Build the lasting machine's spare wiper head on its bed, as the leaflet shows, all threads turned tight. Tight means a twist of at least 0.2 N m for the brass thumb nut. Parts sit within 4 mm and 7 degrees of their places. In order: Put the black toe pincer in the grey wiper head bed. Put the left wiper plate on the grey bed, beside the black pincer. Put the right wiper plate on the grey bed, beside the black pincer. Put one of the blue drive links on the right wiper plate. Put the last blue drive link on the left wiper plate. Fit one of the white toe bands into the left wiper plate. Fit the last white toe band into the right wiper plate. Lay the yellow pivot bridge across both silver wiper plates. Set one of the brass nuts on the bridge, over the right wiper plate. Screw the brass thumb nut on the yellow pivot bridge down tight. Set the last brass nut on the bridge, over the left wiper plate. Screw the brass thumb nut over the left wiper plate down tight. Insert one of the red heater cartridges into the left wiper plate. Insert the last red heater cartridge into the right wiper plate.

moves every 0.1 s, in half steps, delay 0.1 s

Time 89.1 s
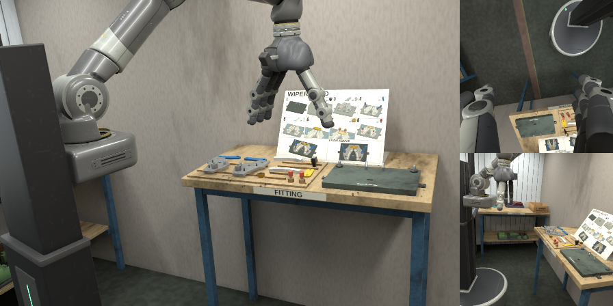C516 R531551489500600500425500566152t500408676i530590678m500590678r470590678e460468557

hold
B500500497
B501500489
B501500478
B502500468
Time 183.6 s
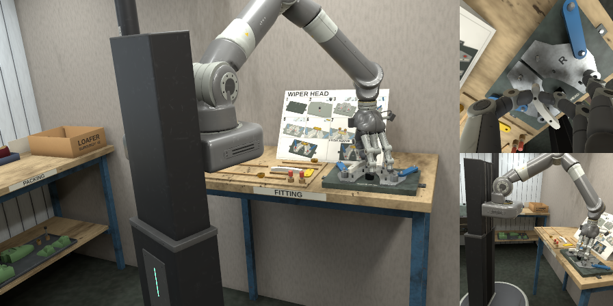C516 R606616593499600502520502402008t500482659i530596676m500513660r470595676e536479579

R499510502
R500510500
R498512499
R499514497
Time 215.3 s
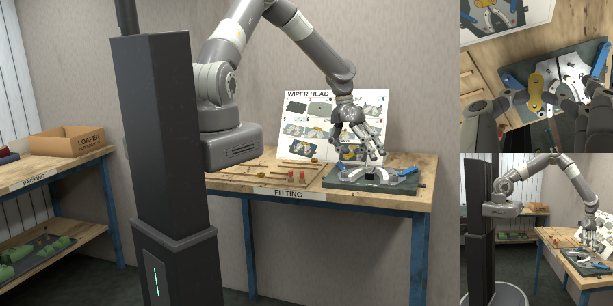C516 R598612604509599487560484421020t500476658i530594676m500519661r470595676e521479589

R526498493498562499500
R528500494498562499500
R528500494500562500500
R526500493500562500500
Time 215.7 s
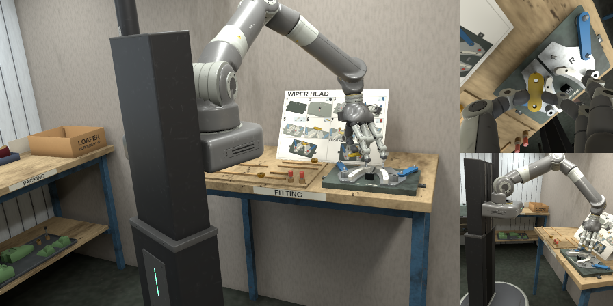C516 R604612603502599483516483403020t500476658i530594676m500519661r470595676e524487593

R527500491498562499500
R529500492498560499500
R533502493500556500500
R537508490500546500500
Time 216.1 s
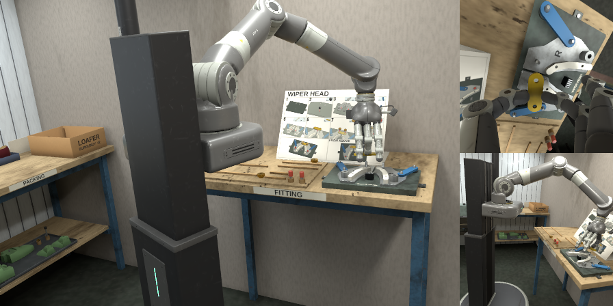C516 R610612601495598483470482406020t500476658i530594676m500519661r470595676e530496595

R535514489500534500500
R520520494500518500500
R507520497
R500512500
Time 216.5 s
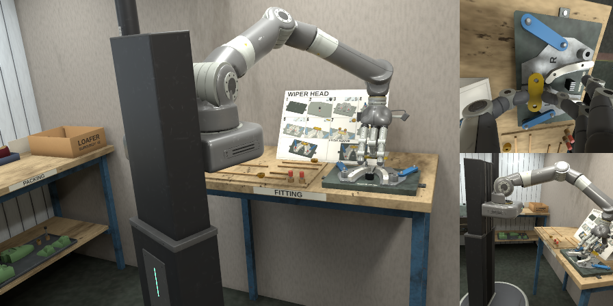C516 R615616600492598484455482413020t500476658i530594676m500519661r470595676e535502594

R500504500
hold
hold
hold
R500500500501500498500
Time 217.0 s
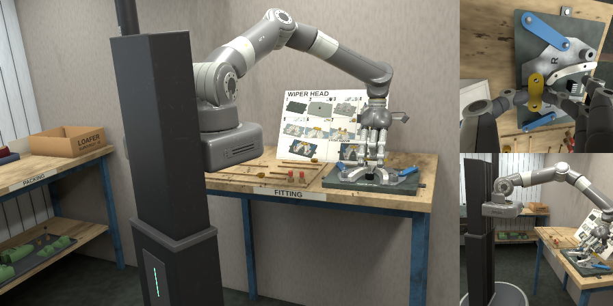C516 R615617600492598484455482412020t500476658i530594676m500519661r470595676e535503594

R500504500
R498506499
R498510499
R500510500
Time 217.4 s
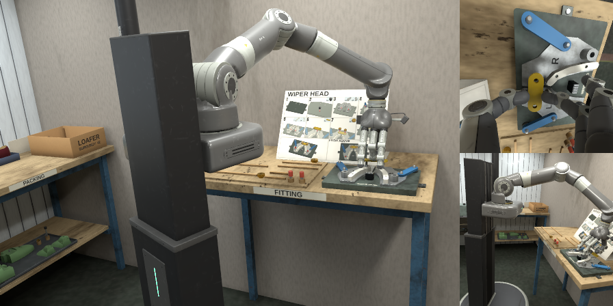C516 R615618600493598484455483412020t500476658i530594676m500519661r470595676e535503594

R500510500
R500510500
R500510500
R500508500
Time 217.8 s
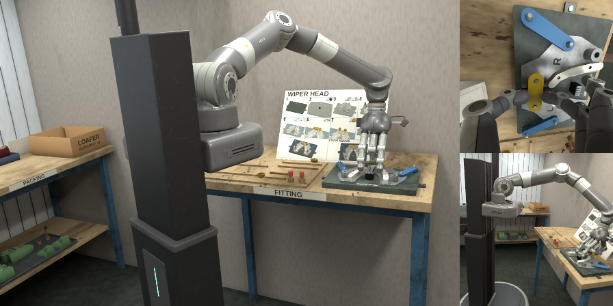C516 R615621600492598484455483412020t500476658i530594676m500519661r470595676e536505595

R500508500
R500510500
R500510500
R500510500
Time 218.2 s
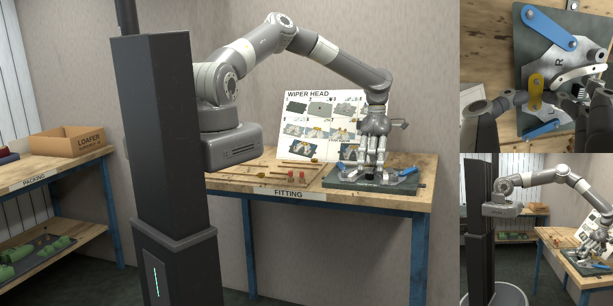C516 R615623600492598484455483412020t500476658i530594676m500519661r470595676e536506595

R500508500
hold
hold
Rt500509496m500485492
Rt500503499m500495498
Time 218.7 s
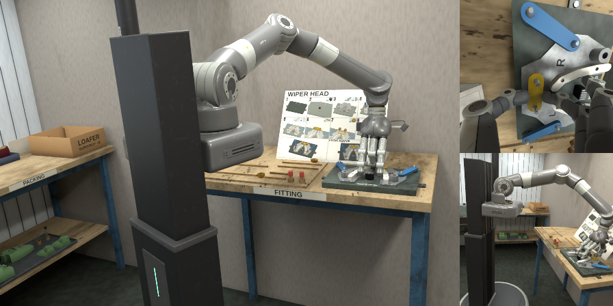C516 R615624600493598484455483412020t500476658i530595676m500519661r470595676e536506595

Rt500499500m500501500
Rt500498500m500502500
Rt500496500m500504500
R500498500t500495500m500505500
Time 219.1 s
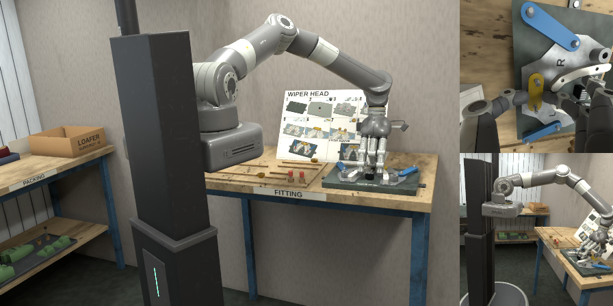C516 R615624600493598484455483412023t500474658i530595676m500521661r470595676e536507595

R500490500t500495500i500507496m500508499r500514493
R500480500t500497500i500518491m500506499r500520489
R498464499i500524486r500522486
R496452500i500519487m500501500r500515489
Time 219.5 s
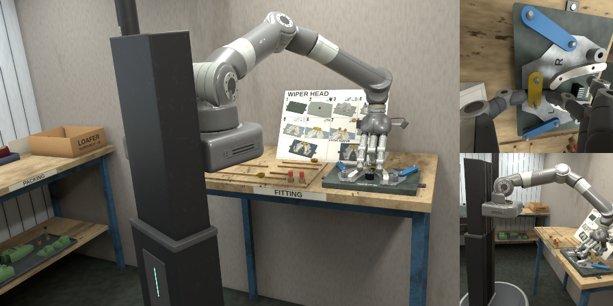C516 R615619600493598484455483412034t500470658i530612668m500528660r470613666e535504595

R490440501i500511491r500511492
R485440502i500507494r500507495
R485452502
R489468502r500501499
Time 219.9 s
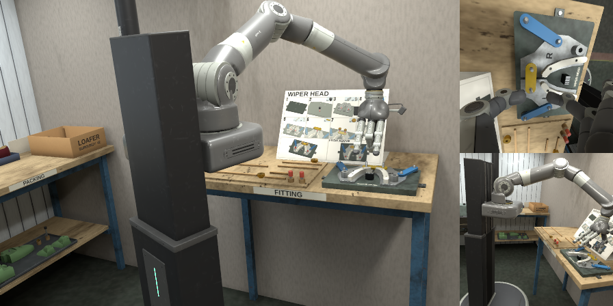C516 R612607600493599485455483412035t500470658i530624658m500528660r470624657e531495594

R494484501i500501499
Rr500502498
hold
hold
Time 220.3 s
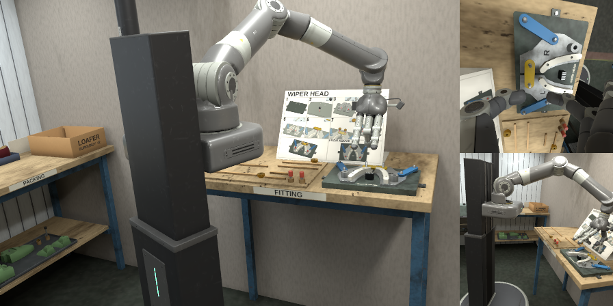C516 R612605600493598484455483412035t500470658i530624657m500528660r470622659e530494594

hold
Rt500493507m500507506
Rt500477517m500526517
Rt500456520m500548519
Rt500447511m500553510
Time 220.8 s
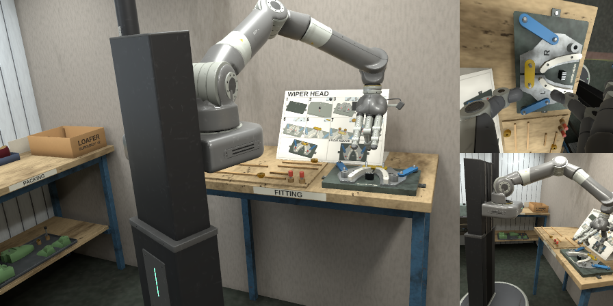C516 R612605600493598484455483412064t500457670i530625657m500544673r470622659e530494594

Rt500464503
Rt500478497m500516497
Rt500490497
Rm500502499
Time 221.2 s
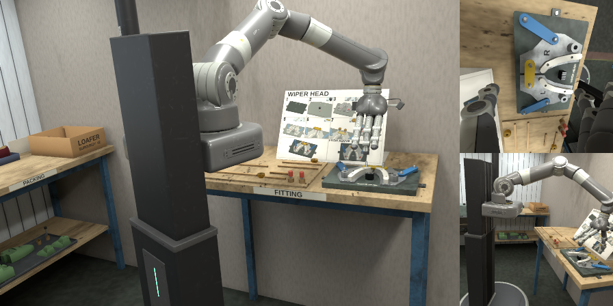C516 R612605600493598484455483412152t500410677i530625657m500589678r470622659e530494594

R500498500t500502499m500496500
R497488501t500511499m500488500
R490476501m500488500
R463476505500490500500t500510499m500489499
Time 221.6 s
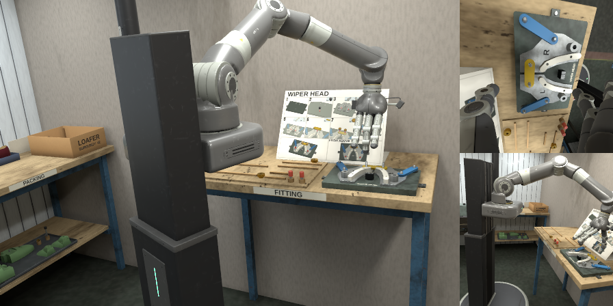C516 R611603600493599484455483412138t500418676i530625657m500579678r470622659e528492593

R440482509501478498500t500508500m500489500
R419490512503462499500t500507500m500488500
R410496514503446499500t500507500m500488500
R411498512503440499500t500507500m500488500
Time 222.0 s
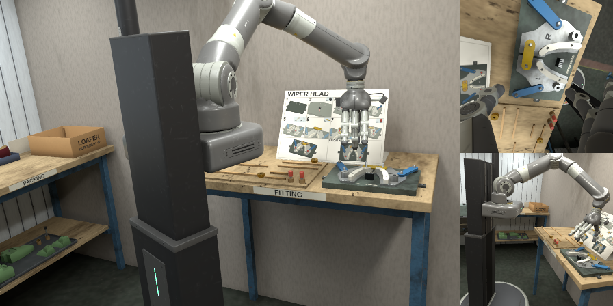C516 R594600603498599485482485403115t500426676i530625657m500565678r470622659e515480592

R414498512504438500500t500507500m500488500
R416500513503436502500t500508500m500488500
R417500511503438502500t500509500m500488500
R417500511503438502500t500509500m500488500
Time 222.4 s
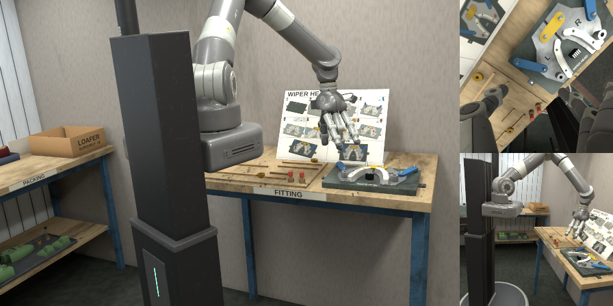C516 R576600606504599489530488405093t500434676i530625657m500551678r470622659e503467586

R416500513503438502500t500510500m500488500
R417500511502438504500t500510500m500488500
R417500511502436504500t500510500m500488500
R419498512504438505500t500509500m500488500
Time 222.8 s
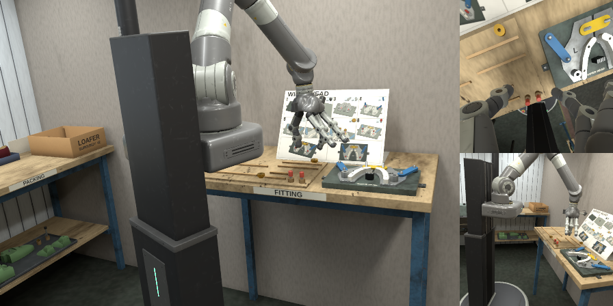C516 R557600608507600494572491431068t500445676i530625657m500537678r470622659e497458577

R416498513504438505500t500511500m500495500
R416502513501438506500t500511500m500496500
R419504512501438506500t500512500m500498500
R419508512501438506500t500512500
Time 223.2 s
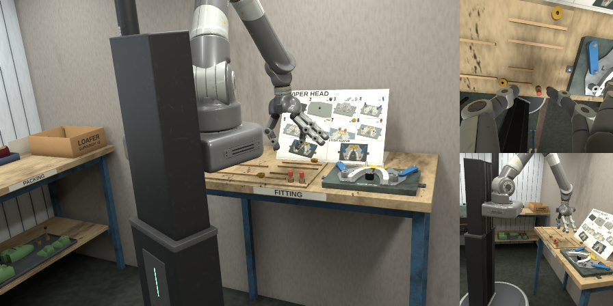C516 R539601611505600499596495473049t500457676i530625657m500530678r470622659e493452570

R420514510501438506500t500512500
R421528511498438506500t500508498i500498502m500487497r500501499
R428540513498442506500t500504499i500501500m500499500r500502498
R450554508500456504500t500507498i500499501m500494498
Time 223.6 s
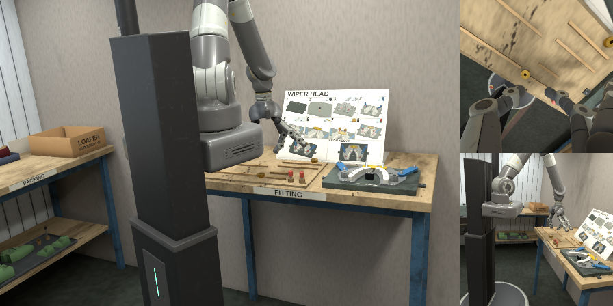C516 R521607614502600500598499520031t500468675i530624657m500522677r470622660e493453571

R473562502501472503500t500502500i500500499m500506501r500504496
R490554501501488503500
R497536501t500499501i500504497
R500516500i500505496
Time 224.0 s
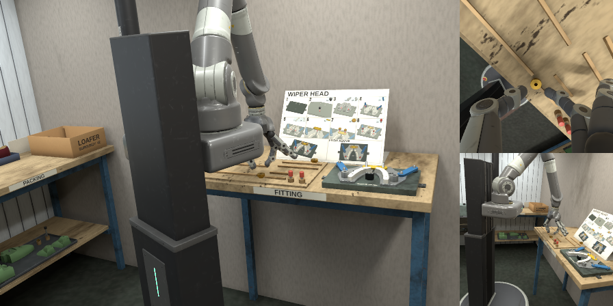C516 R517618614500600499594500533034t500470675i530621660m500527678r470622660e496459578

hold
Ri500501499
R501500498500500500500
hold
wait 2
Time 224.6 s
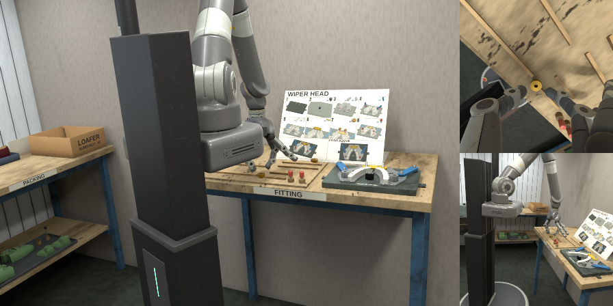C516 R517619614500600500595500532035t500469676i530625657m500528678r470622660e497459579

R501500498
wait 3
R500506500
R502514501
R502520501
R500522500
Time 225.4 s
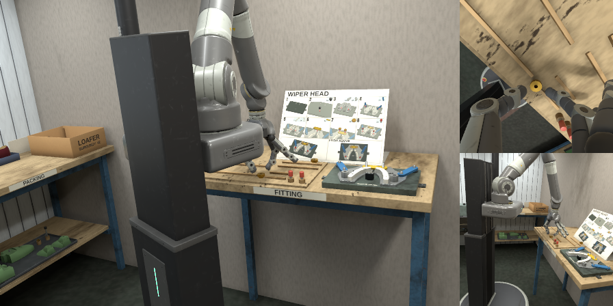C516 R518621614500600500595500532035t500469676i530625657m500528678r470622660e498461581

R500518500
R500514500
hold
hold
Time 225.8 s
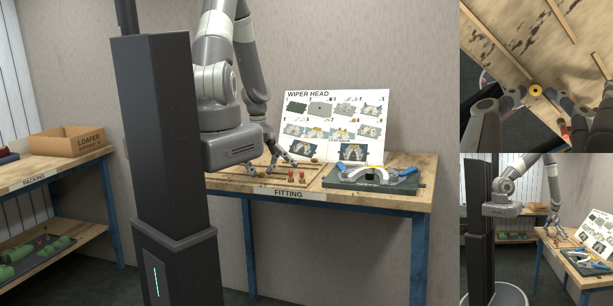C516 R518624614500600500595500532035t500469676i530625657m500528678r470622660e499463583

hold
hold
Rt500504500m500497500r500503497
Rt500505500m500496500
Rt500505500m500496500
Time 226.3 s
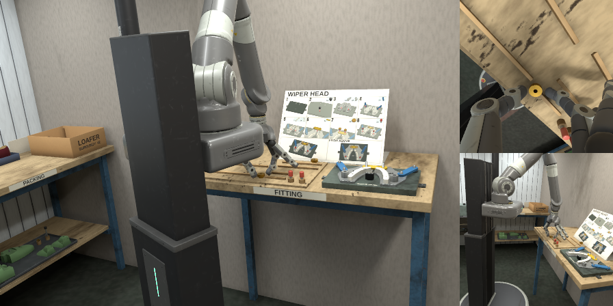C516 R518624614500600500595500532031t500472676i530625657m500526678r470621660e499463583

Rt500505500m500496500
Rt500505500m500496500
Rt500505500m500496500
Rt500501500m500499500
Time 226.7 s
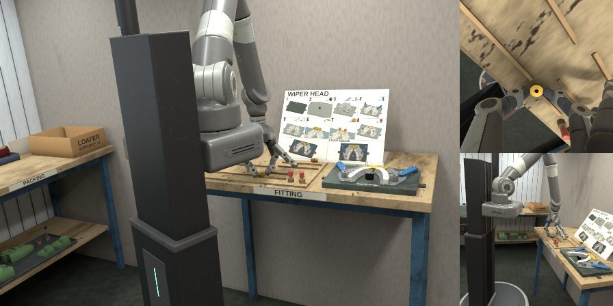C516 R518624614500600500595500532023t500476676i530625657m500523678r470621660e499463583

Rt500504499i500498502m500494498r500502498
Rt500507497i500493506m500488496r500498501
Rt500509496m500485494r500494504
Ri500492506m500487495r500493505
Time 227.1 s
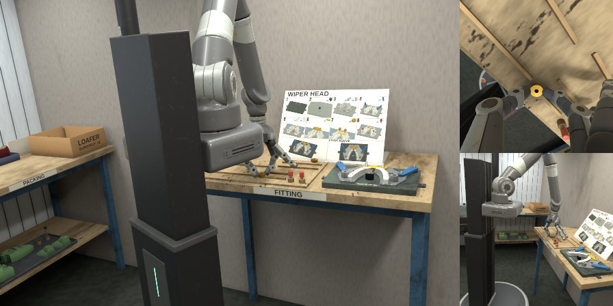C516 R518624614500600500595500532021t500477676i530619662m500521677r470615665e499463583

R500492500t500510497i500492506m500486495r500496503
R501480498i500492506r500499501
R501466498i500492505r500501500
R504456498500496500500i500492505
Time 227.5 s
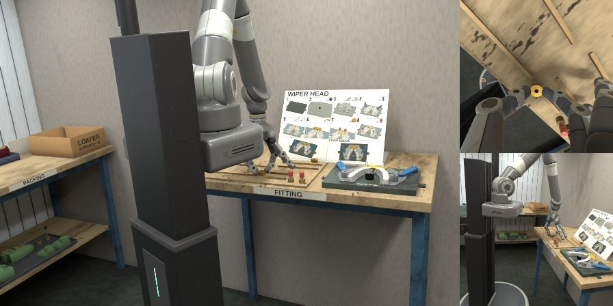C516 R518620614500600500595500532020t500477676i530610668m500521677r470608670e498460580

R524446496500488500500i500492505
R549442491500478500500i500492505r500497501
R578454486500464500500r500496502
R596472483500452500500r500495503
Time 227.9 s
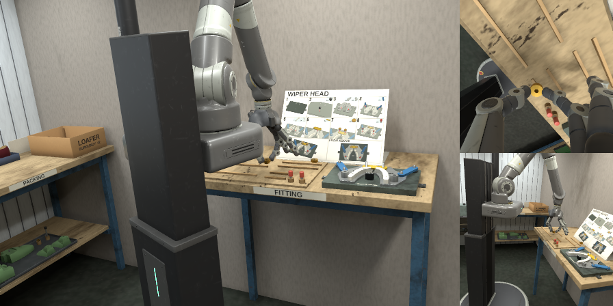C516 R528609612500600501587499548020t500477676i530601674m500521677r470605671e502454570

R603488483497448501500r500493503
R603496483497446501500
R605498481500446500500
R606498482501446498500r500495502
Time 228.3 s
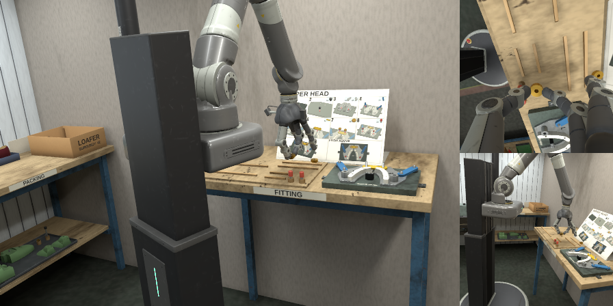C516 R551607608500600500561500580020t500477676i530600675m500521677r470598674e517456566

R606500482501446498500
R605502481500446500500
R605500481500444500500
R605498481501444498500
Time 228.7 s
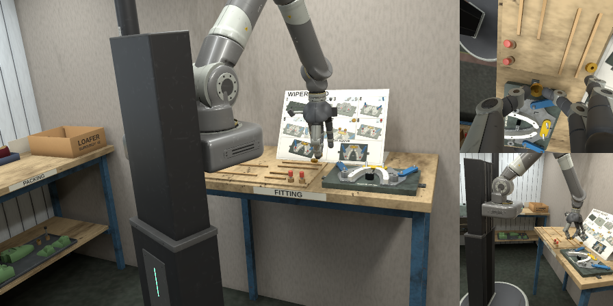C516 R574607605500600500522500598020t500477676i530600675m500521677r470595676e532461560

R603498483501446498500
R603500483501446498500
R605500481500446500500
R605500481500446500500
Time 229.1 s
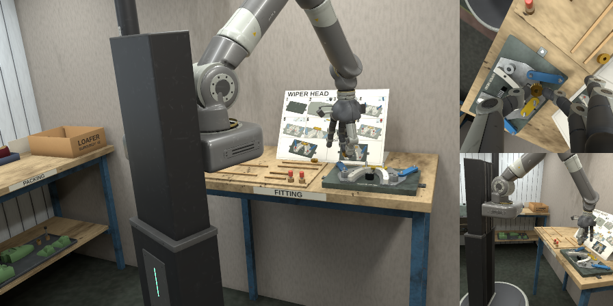C516 R597607601500600500480500598020t500477676i530600675m500521677r470595676e546468554

R601500484501454498500
R593502484501464498500
R575508486499476497500
R556516491499488497500
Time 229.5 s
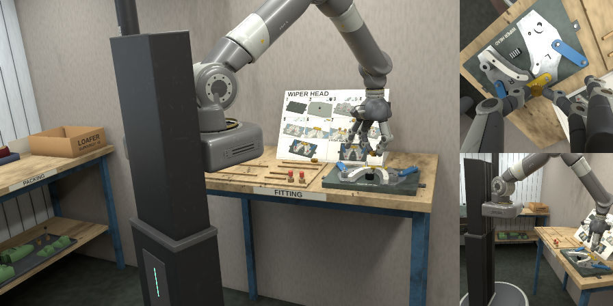C516 R618608597500600500453500588020t500477676i530600675m500521677r470595676e557477549

R528520497
R508520498
R501512498
hold
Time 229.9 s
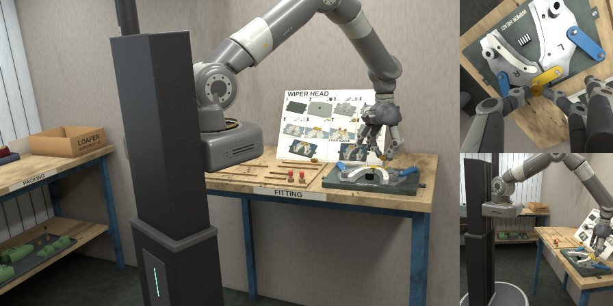C516 R622612597500600500452500588020t500477676i530600675m500521677r470595676e560481550

hold
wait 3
R499500502
hold
R499498502500498500500
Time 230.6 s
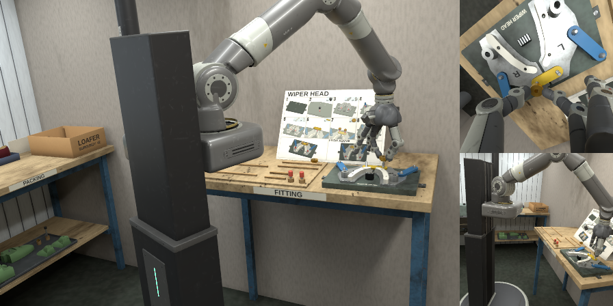C516 R622612597501600500452500588020t500477676i530600675m500521677r470595676e560481550

hold
hold
R500500500499500502500
R500502500496500502500
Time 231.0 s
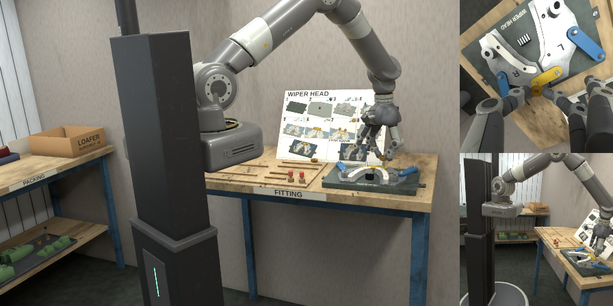C516 R622612597501600500451500587020t500477676i530600675m500521677r470595676e560481550

R500502500494500501500
R499502502493500500500
R498502503493500500500
R501506503494500501500
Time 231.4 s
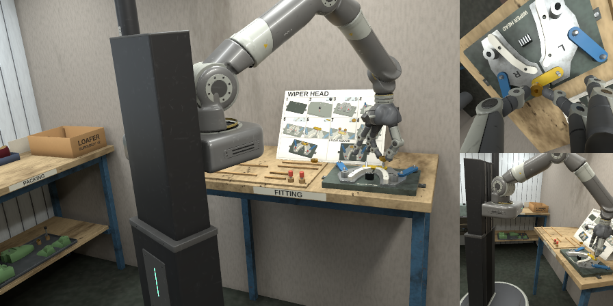C516 R621612597500600495451504587020t500477676i530600675m500521677r470595676e559483553

R500510500
R500510500
R500510500t500503500i500501499m500499501r500502499
R499512502t500500501i500504497m500503503r500507497
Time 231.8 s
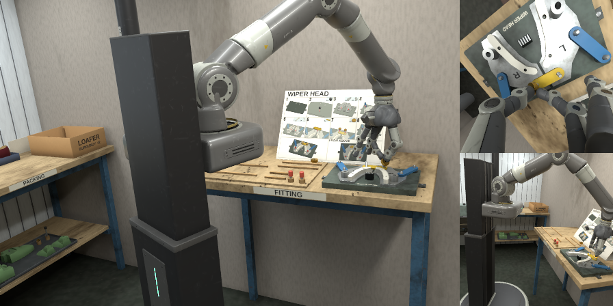C516 R622614597499600494451505587001t500485673i530600675m500509673r470595676e560485554

R497514501i500506496r500510495
R499500502i500507496r500511495
Ri500506496r500508496
Rt500502500m500500501r500505497
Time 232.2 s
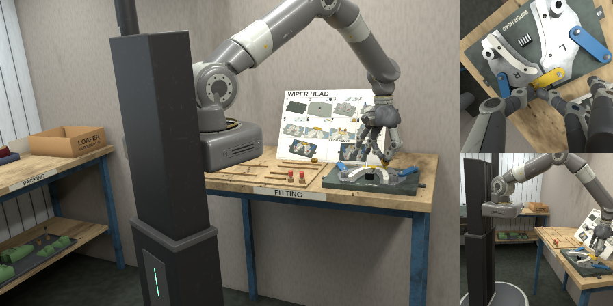C516 R622613597499600494451505587003t500484674i530606671m500511675r470606671e560484554

Ri500503498r500503498
hold
Rt500502500i500502499m500498499
R497502501
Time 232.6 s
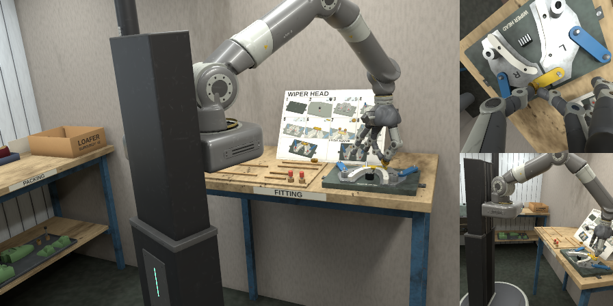C516 R622614597499600494451505587003t500485674i530610668m500511676r470610669e560484554

R497498501
R496496502
R498498503494500501500t500502500
R498498503490500501500i500499501m500499500
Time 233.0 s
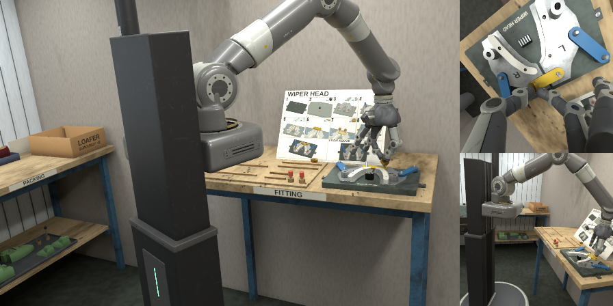C516 R621613597499600493451506587001t500486674i530610668m500510675r470610668e559484555

R498500503489500502500i500497502r500497501
R497502501492500502500i500495503r500496502
R500506500t500502500r500495503
R500510500i500495502m500498500r500496502
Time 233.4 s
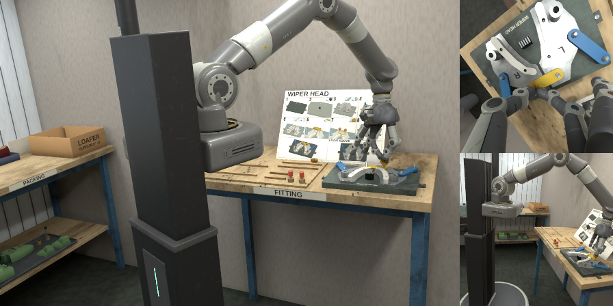C516 R621613598498599486451511587000t500486675i530607670m500510675r470607670e559486558

R500512500i500496502r500497502
R500500500t500502499i500499501m500499500r500499501
Ri500502499r500501499
Rt500503499m500498500r500502499
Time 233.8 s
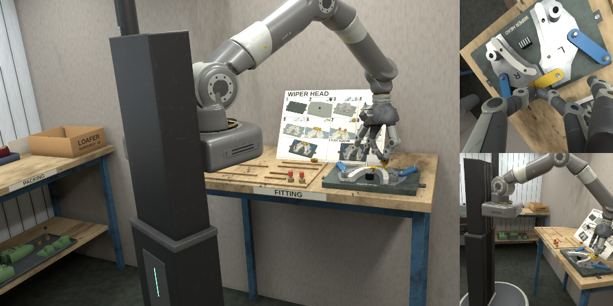C516 R621613598498599486451511587000t500487675i530604672m500509676r470604672e559486558

Ri500502499
Ri500502499r500502499
hold
Rt500500499m500503500
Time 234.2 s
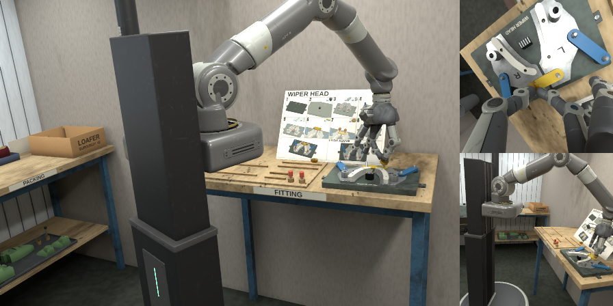C516 R621613598498599486451511587000t500487675i530606670m500509676r470606671e559486558

R499502497t500500499
Rt500500501
Rt500500501m500503500
Rm500503500
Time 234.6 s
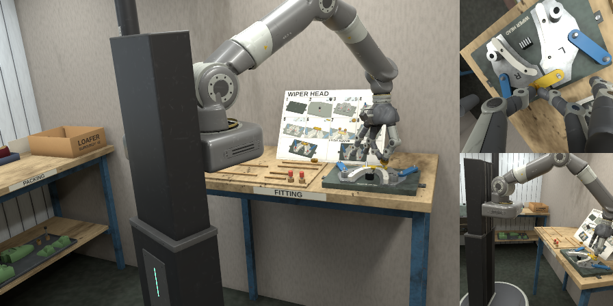C516 R621613597498599486451511587001t500487674i530606670m500512676r470606670e559486558

hold
Rm500503500
Rm500503500
Rm500503500
Rm500503500
hold
Rm500502500
